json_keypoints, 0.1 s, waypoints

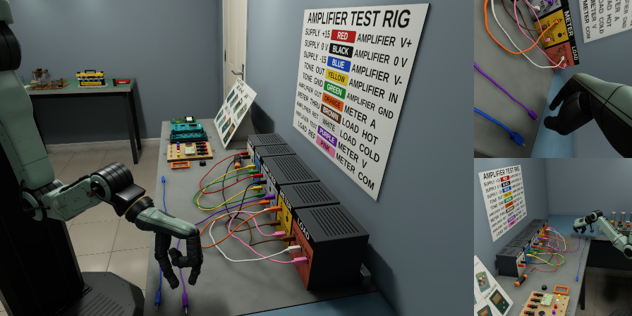R 627 0 66, 42 -41 -81, 79 60 11, 7, tips 20 38 149, 21 75 150, 8 52 89, -13 49 79. Base. Camera 944 -334 576, -44 78 -44, 87 49 1
{"arm": {"points": [576.3, 49.8, 163.3, 616.4, -7.8, 65.0, 637.8, 8.5, 67.9], "thumb": [19.6, 37.5, 148.8], "index": [21.0, 75.2, 150.0], "middle": [7.9, 52.4, 89.1], "ring": [-13.2, 48.7, 79.4]}, "base": [0.0, 0.0, 0.000]}

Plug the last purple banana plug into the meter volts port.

{"arm": {"points": [572.9, 49.2, 155.6, 616.2, -9.6, 59.4, 637.6, 7.8, 62.4], "thumb": [19.4, 37.0, 148.6], "index": [20.9, 75.0, 150.0], "middle": [7.9, 52.5, 89.2], "ring": [-13.2, 48.7, 79.5]}, "base": [0.3, 0.0, 0.001]}
